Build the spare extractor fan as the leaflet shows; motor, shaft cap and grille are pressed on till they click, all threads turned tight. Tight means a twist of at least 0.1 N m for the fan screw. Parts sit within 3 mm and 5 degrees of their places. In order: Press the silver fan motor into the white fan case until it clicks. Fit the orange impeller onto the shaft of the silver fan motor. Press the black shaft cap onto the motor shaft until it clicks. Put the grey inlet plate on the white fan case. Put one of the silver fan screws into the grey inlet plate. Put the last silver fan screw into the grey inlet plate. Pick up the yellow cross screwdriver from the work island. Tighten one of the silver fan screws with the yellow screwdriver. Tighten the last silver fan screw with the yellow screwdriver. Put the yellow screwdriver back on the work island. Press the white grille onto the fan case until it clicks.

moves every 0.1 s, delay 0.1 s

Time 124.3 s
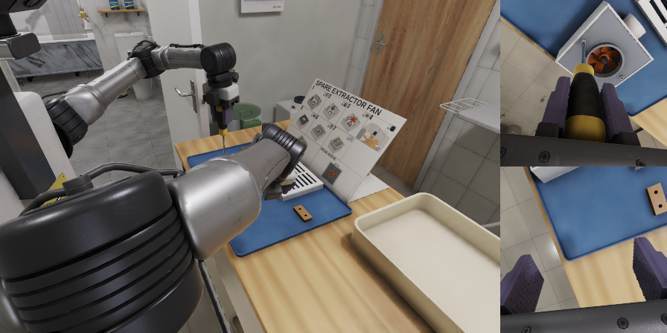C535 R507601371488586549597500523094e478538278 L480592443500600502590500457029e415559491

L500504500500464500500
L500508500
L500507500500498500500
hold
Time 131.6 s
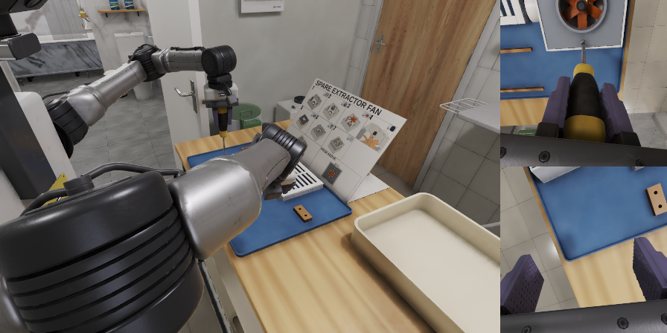C535 R507601371488586549597500523094e478538278 L480594444500600498400500492029e414562492

L500504500500559500500e501501500
L499504500500545500500
L499504500501530500500
L499504500501523500500
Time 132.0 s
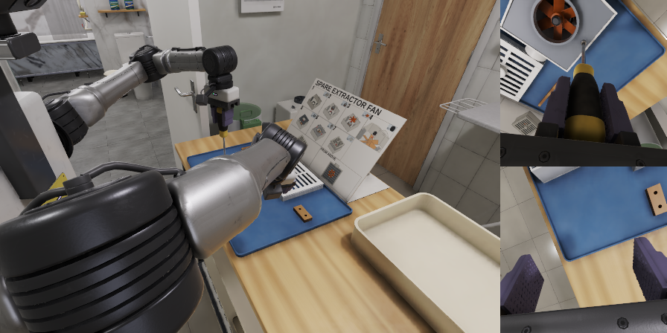C535 R507601371488586549597500523094e478538278 L480594444499600498423501564029e415563492

L500504500501521501500
L500504500500521501500
L499504500500523500500
L499504500501537500500
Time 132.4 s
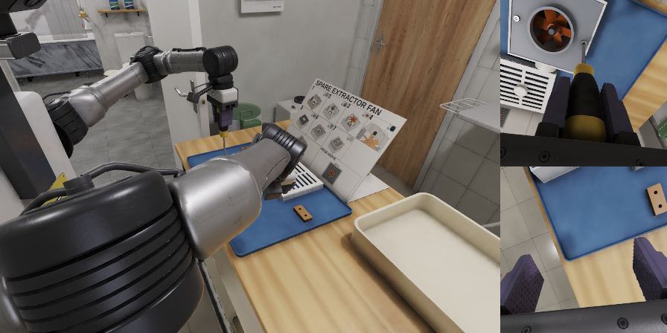C535 R507601371488586549597500523094e478538278 L480594444498600498446501584029e416563492

L499503500501548500500e502500499
L500499500501535501500
L499495500
L499495500500495500500
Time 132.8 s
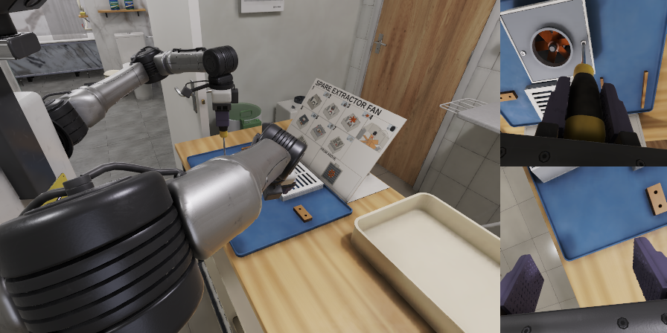C535 R507601371488586549597500523094e478538278 L480594444498600499495501600029e416564491

L500497500500485500500
L500499500500481500500
L500499500500481500500
L500500500500480500500
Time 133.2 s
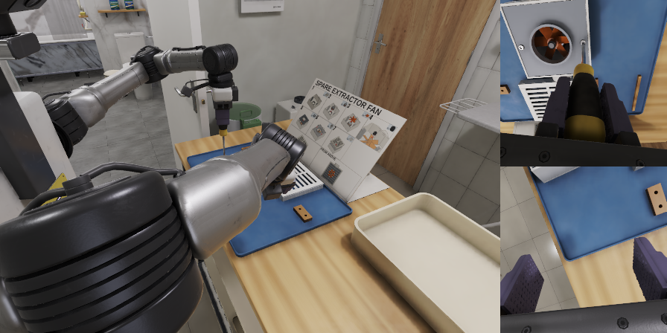C535 R507601371488586549597500523094e478538278 L480593444498600499479500598029e416563491

L500500500500477500500
L500500500500464500500e498496500
L500500500500450500500
L500500500500443500500
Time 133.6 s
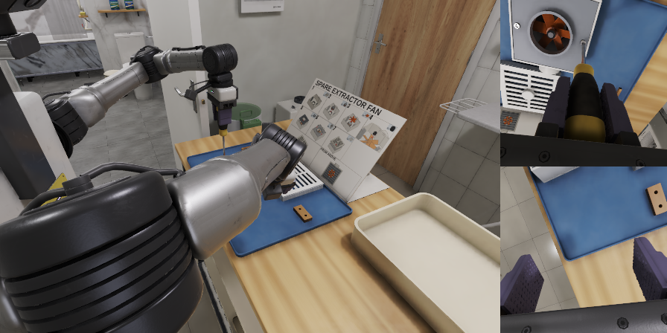C535 R507601371488586549597500523094e478538278 L480593444498600499444500583029e416563491

L500500500500441500500
L501499500500440500500e498496500
L501499500500440500500
L500500500500440500500
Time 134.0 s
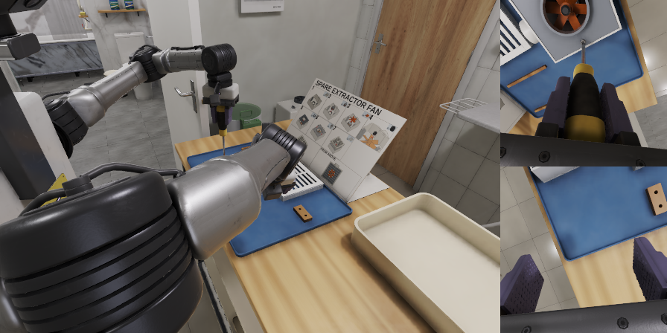C535 R507601371488586549597500523094e478538278 L480593444500600498401500513029e415562492

L500500500500440500500e498496500
L500500500500440500500
L500499500500440500500
L500500500500440500500
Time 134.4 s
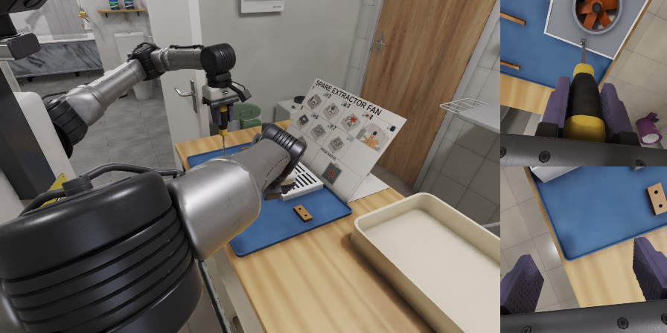C535 R507601371488586549597500523094e478538278 L480592444501600499426500433029e414560492

L500500500500440500500e500495499
L500500500499440500500
L500499500499441500500
L500500500500440500500e500495499
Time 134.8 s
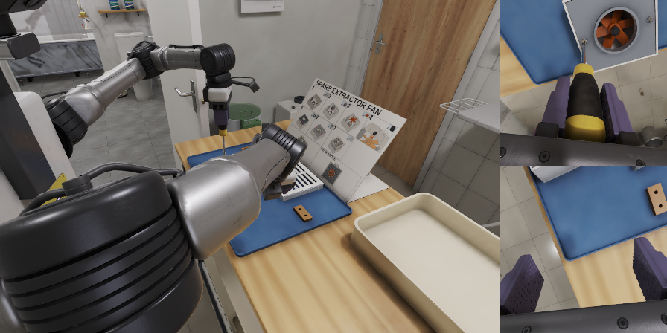C535 R507601371488586549597500523094e478538278 L480592444502600500504500400029e414559492

L500500500500440500500
L500500500500440500500
L500500501500440500500
L500499500500440500500e500495499
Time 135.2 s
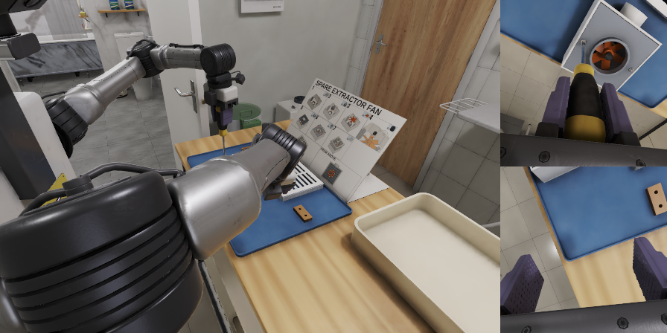C535 R507601371488586549597500523094e478538278 L480593444501600502579500438029e414558491

L500500500500444500500
L500504500500464500500
L500508500
L500506500500498500500
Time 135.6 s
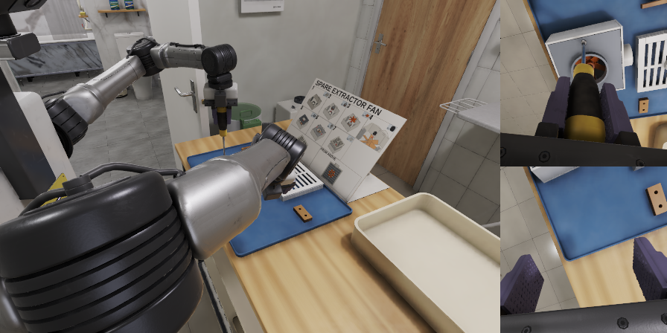C535 R507601371488586549597500523094e478538278 L480593444499600502600501507029e415557491

hold
hold
hold
L500504500501524500500
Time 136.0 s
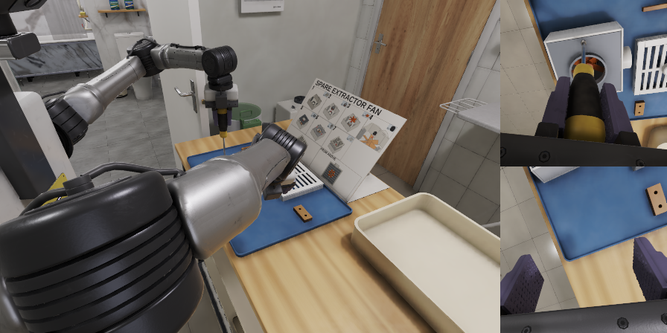C535 R507601371488586549597500523094e478538278 L480594444499600502600500509029e415557491

L500504500501549500500e499502501
L499504501500560500500e498502501
L499504501500561500500
L499504500501561500500
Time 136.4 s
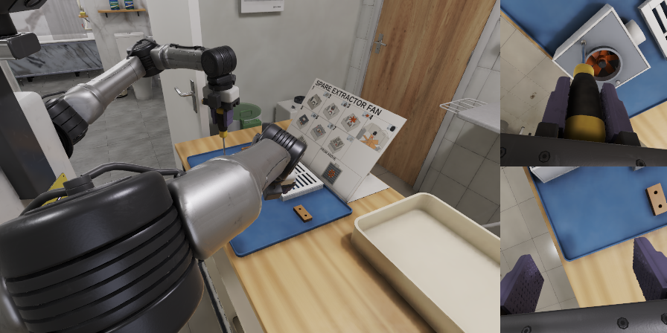C535 R507601371488586549597500523094e478538278 L480594444501600501585500447029e414558491

L500504500501561500500
L500504500501561500500e499503501
L499504500500561500500e498502501
L499504500500561499500e497504502
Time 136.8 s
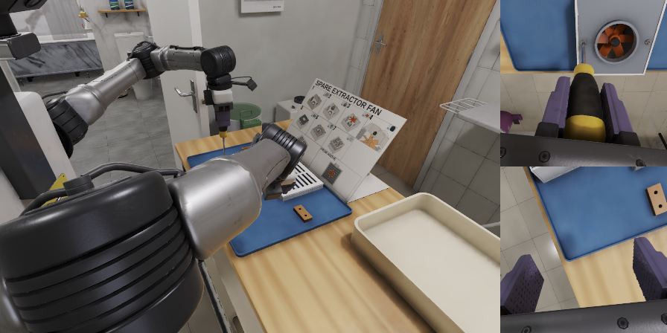C535 R507601371488586549597500523094e478538278 L480594444502600500514500401029e414559492

L499504500501561500500e500505501
L500504500501561500500e500504501
L500504500501561500500e502505500
L499504500500561500500e500505501
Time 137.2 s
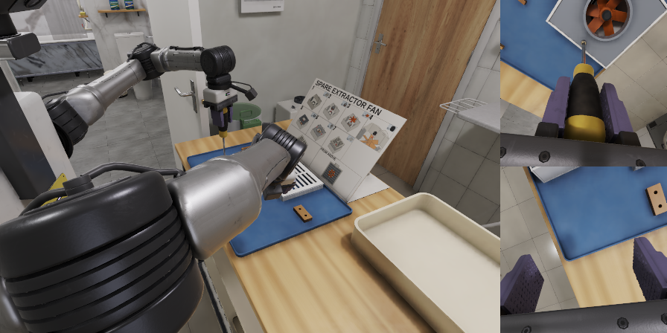C535 R507601371488586549597500523094e478538278 L480594444502600498434500425029e414561492

L499504500500561500500e501503500
L499504500501561500500e501502500
L499504500501561500500e502504500
L499504500501561500500e503503499
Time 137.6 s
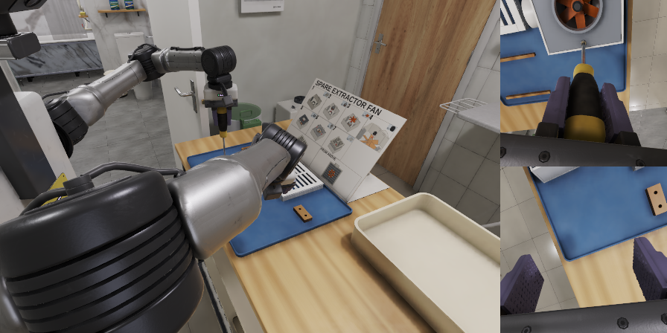C535 R507601371488586549597500523094e478538278 L480594444500600498400501503029e414562492

L500504500501561500500e503502499
L500504500501562500500e503502499
L500504501500561500500e502504500
L499504501500561500500e503504499
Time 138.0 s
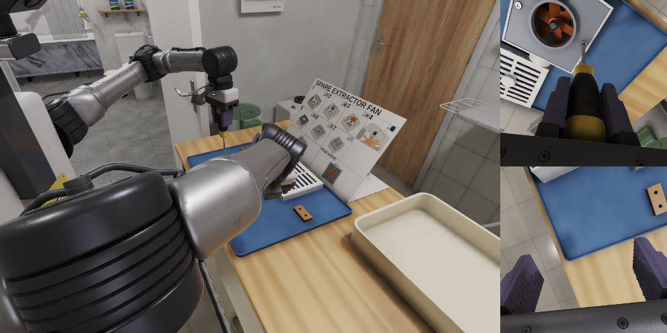C535 R507601371488586549597500523094e478538278 L480594444499600498438501578029e415562492

L499503500501557500500e502504500
L499500500501537500500
L500496500501511501500
L500495500500480501500
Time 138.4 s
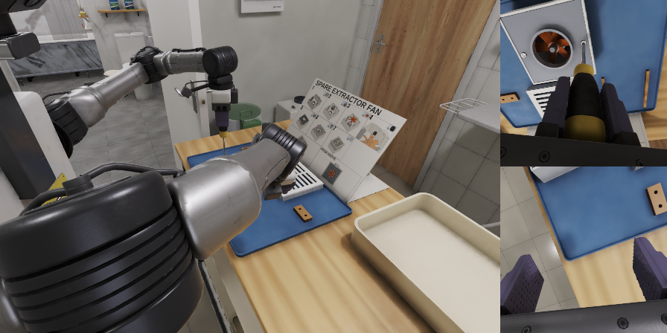C535 R507601371488586549597500523094e478538278 L480594444498600499496501600029e416564492

L500496500500455500500e498495500
L500499500500443500500e496495501
L500500500500440500500
L500500500500440500500
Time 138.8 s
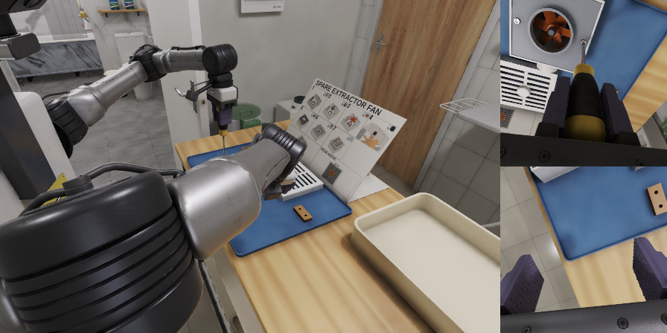C535 R507601371488586549597500523094e478538278 L480593444498600498437500578029e415562492

L500500500500440500500
L500500500500440500500e498496500
L500500500500440500500
L500499500500440500500
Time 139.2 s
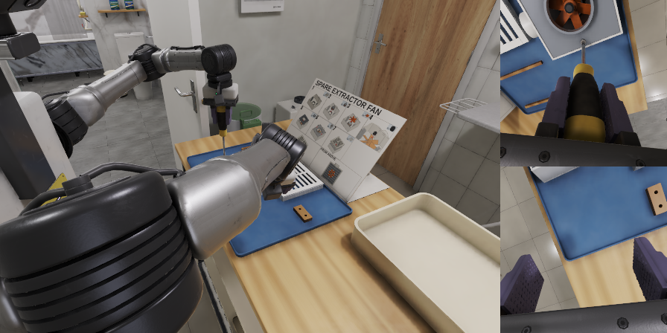C535 R507601371488586549597500523094e478538278 L480593444500600498400500502029e415562492

L500499500500441500500e498496500
L500500500500441500500
L500500500499440500500
L501500500499440500500
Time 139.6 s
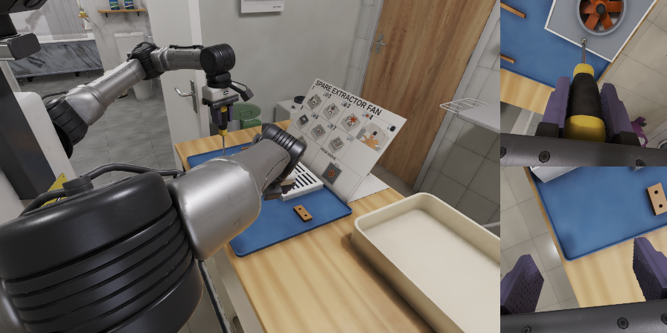C535 R507601371488586549597500523094e478538278 L480593444502600499434500425029e414560492

L501500500500440500500e500495499
L500500500500440500500
L500499500500440500500
L500500500500440500500e501496499
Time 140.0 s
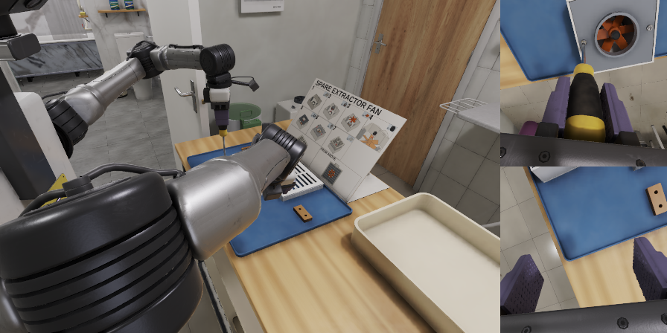C535 R507601371488586549597500523094e477538278 L480593444502600501514500401029e414559492

L500500500500440500500
L500500500499440500500
L500500501499440500500e500496499
L500500500500440500500
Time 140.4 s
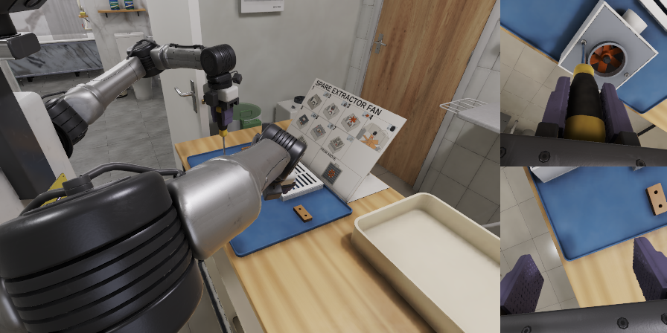C535 R507601371488586549597500523094e478538278 L480593444501600502585500447029e414558491

L500500500500444500500
L500504500500464500500
L499507500
L499506500500498500500
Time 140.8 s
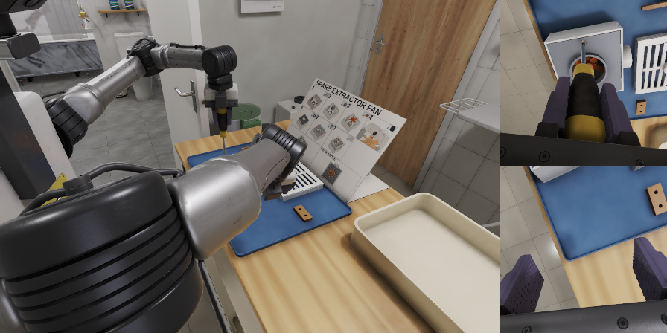C535 R507601371488586549597500523094e478538278 L480593444499600502600500507029e415557491

hold
hold
hold
L500505500501523500500e500500500
L500505501501546500500e498501501
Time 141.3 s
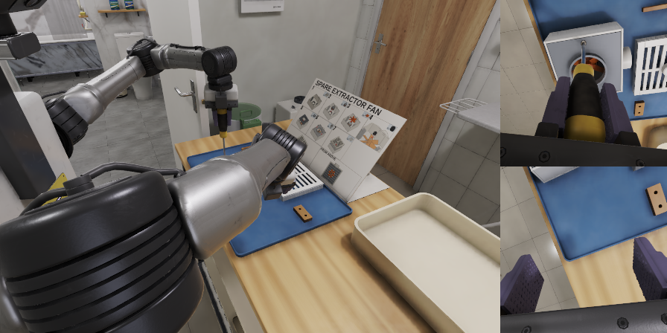C535 R507601371488586549597500523094e478538278 L480594444500600502600500509029e414557491

L500506501501556500500e499503501
L499506500501557500500e498505502
L499506500501557500500e498505502
L499506500501557500500e498505502
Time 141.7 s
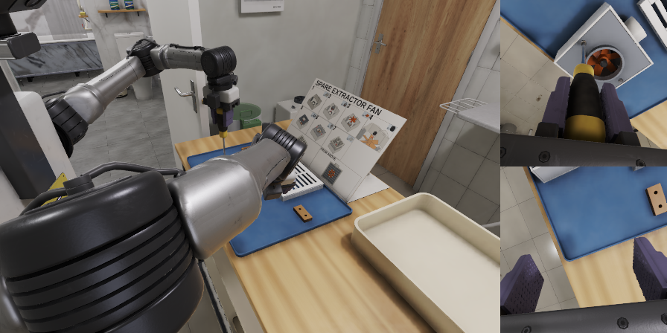C535 R507601371488586549597500523094e478538278 L480594444501600501581500442029e414558491

L499506500501558500500e498505502
L499506500501558500500e500505501
L500506500501558500500e500505501
L499506500501557500500e501504500
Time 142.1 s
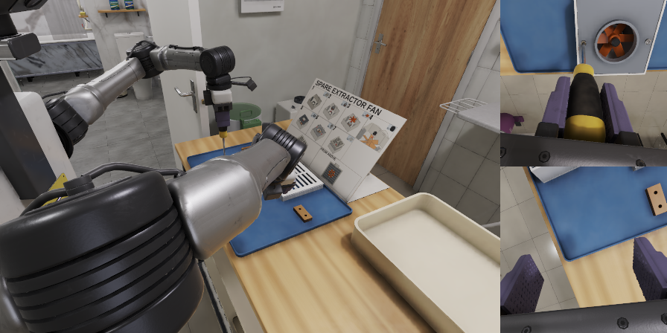C535 R507601371488586549597500523094e478538278 L480594444502600500513500401029e413559492

L499506500501557500500e500505501
L499506500501556500500e500505501
L499506501501550500500e501504500
L499506501501542500500e501504500
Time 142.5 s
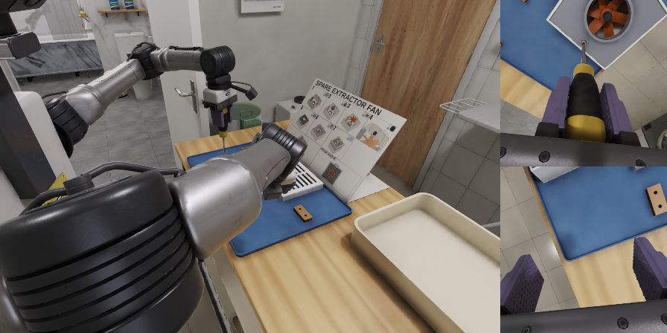C535 R507601371488586549597500523094e478538278 L480594444502600498437500422029e414560492

L499506500501538500500e501503500
L499506500501537500500e501502500
L499506500501536500500
L499506501501536500500
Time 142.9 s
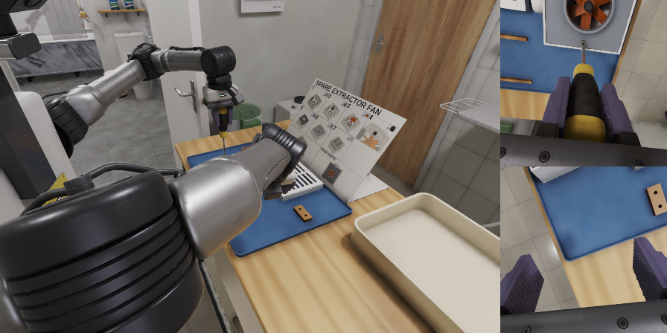C535 R507601371488586549597500523094e478538278 L480594444501600497405500468029e414561492

L499506501501537500500
L499506501501537500500
L499506500501536500500
L500506500501537500500e502500499
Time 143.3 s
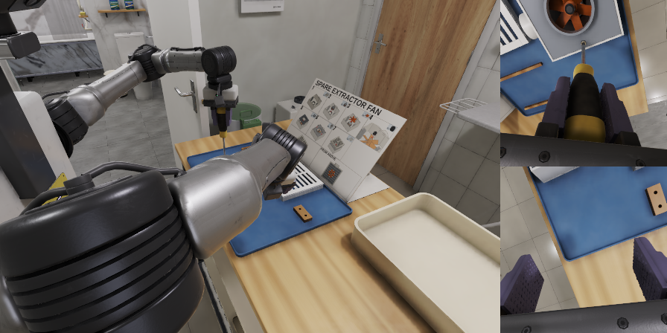C535 R507601371488586549597500523094e478538278 L480594444500600497402501519029e414562492

L500506500501537500500
L499506500501537500500
L499506500501538500500
L499506500501536500500
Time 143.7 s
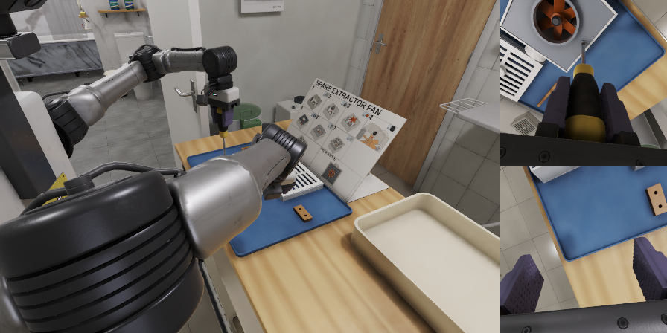C535 R507601371488586549597500523094e478538278 L480594444499600497423501564029e415562492

L499500500500497500500
hold
hold
hold
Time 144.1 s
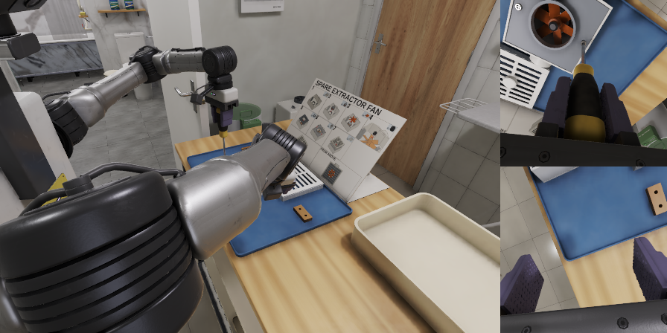C535 R507601371488586549597500523094e478538278 L480594444499600497430501572029e415563492

hold
L500502499501506501500
L501504498501512501500
L501504499501515501500
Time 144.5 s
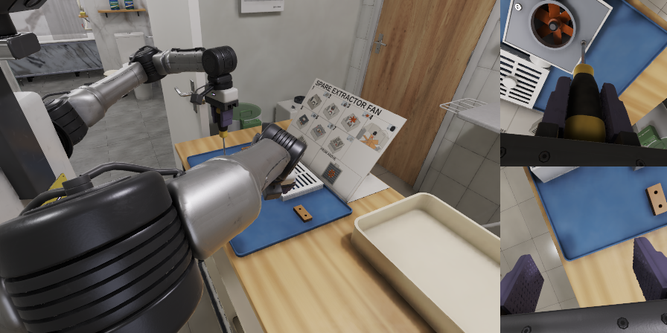C535 R507601371488586549597500523094e478538278 L480594444499600498432501574029e415563492

L500504499500515500500
L499504499500515500500e498499501
L499504499500514500500
L499504499500510500500
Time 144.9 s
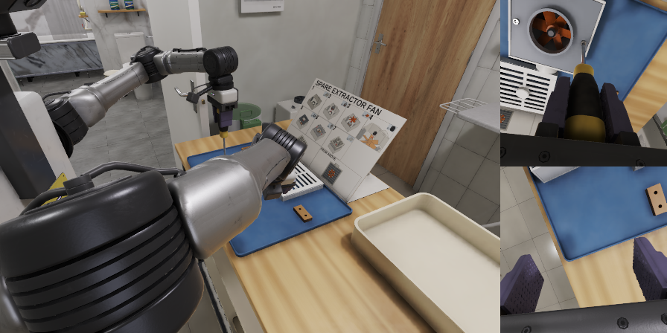C535 R507601371488586549597500523094e478538278 L480594444498600499448500585029e416563492

L499504500500506500500
hold
hold
R483493508514488505464 L500503499500498500500
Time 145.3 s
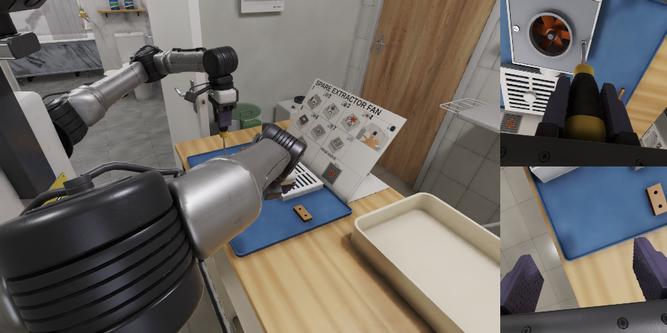C535 R507601371488586549597500523094e478538278 L480594444498600499454500589029e416563492

R470486515525479509500 L500501499500495500500
R477489509520484507500 L500499499500494500500
R491495503 L500495498499495500500
L502489489496497498500
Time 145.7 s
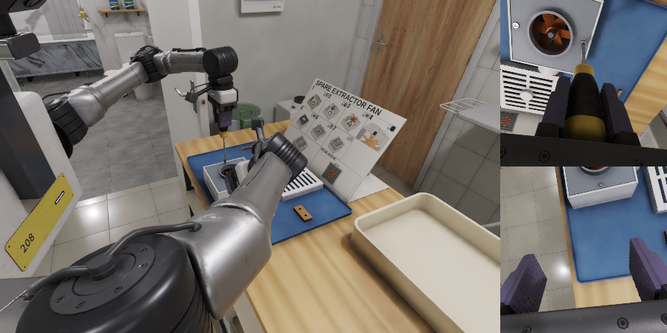C535 R499597375471572563591500541082e481550272 L480594443498600499450500586029e416563492

R500500501 L505486477491500496500
L509491460486502492500
L512498447481503490500e510501496
L513501440478504488500e512503495
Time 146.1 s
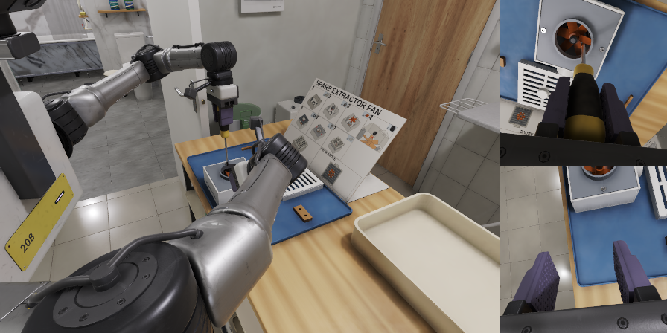C535 R499597375470571564591500542058e481551272 L482590434504599487449513585029e418562490

L513500440478504488500e513506495
L513500440478504488500e515508494
L512500441478504488500
L510500450481504489500
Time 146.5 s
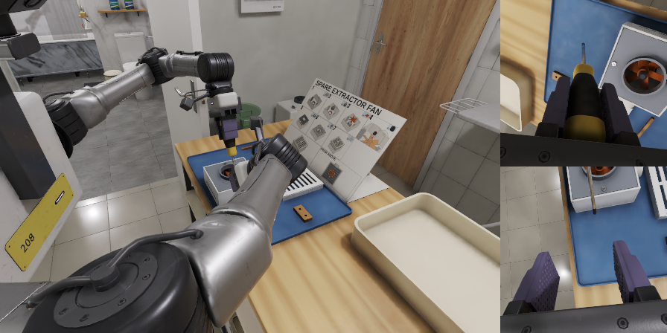C535 R499597375470571564591500542058e481551272 L487590409518589457458546578029e424564488

L508500463486503492500
L504500480492501496500
hold
L500499500
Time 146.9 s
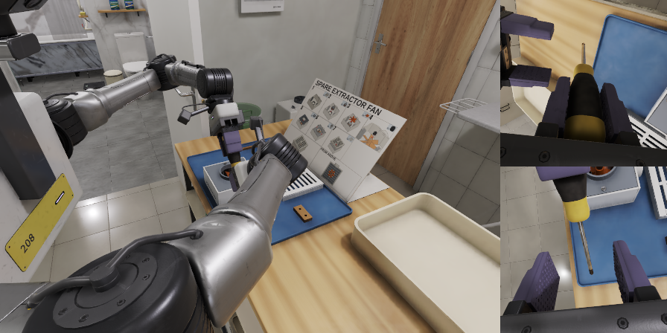C535 R499597375470571564591500542058e481551272 L491590393526575439467566568029e430568485

hold
hold
hold
R500500499
L500500499
